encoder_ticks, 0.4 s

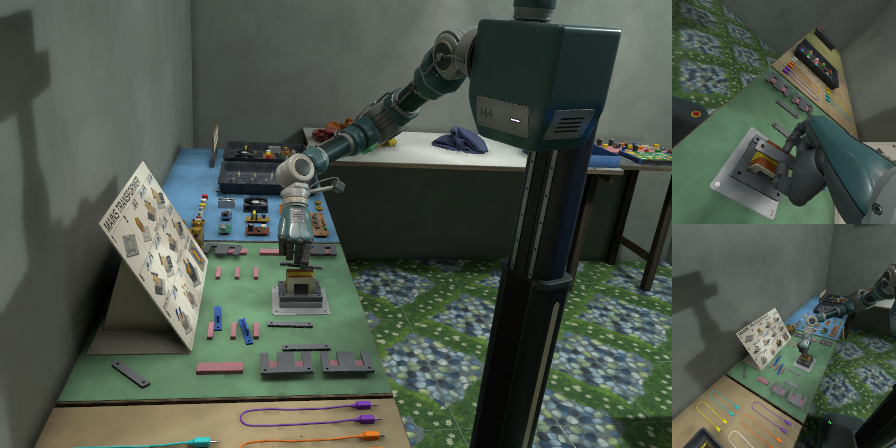R joints -9 56 -16 101 85 -55 -66, 368 -258 84, 1 1 -100, 35 94 1, 4, tips 18 33 107, 18 59 108, 6 45 63, -11 43 56, -22 42 51. Torso joints 870. Base. Camera 897 803 644, -47 -81 -35, -88 48 7
1947,2683,1867,3201,3016,1424,1295,4,18,33,107,18,59,108,6,45,63,-11,43,56,-22,42,51,870,0,0,2048

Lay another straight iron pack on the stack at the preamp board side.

1914,2532,2029,3201,2903,1259,1269,0,17,36,105,19,55,106,6,45,63,-11,44,55,-22,42,51,869,0,0,2048
